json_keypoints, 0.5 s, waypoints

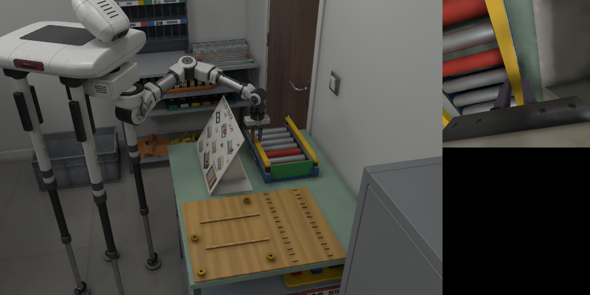R 702 296 105, -1 0 -100, -86 -51 1, 21. Base. Camera 1137 -1371 1169, -29 79 -54, 94 33 -2
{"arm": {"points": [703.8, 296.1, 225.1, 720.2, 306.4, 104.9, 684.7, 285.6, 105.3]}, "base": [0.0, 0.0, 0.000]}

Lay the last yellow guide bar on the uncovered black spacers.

{"arm": {"points": [705.0, 297.2, 222.6, 717.9, 305.5, 102.4, 689.4, 288.7, 102.8]}, "base": [-0.1, 0.1, 0.000]}
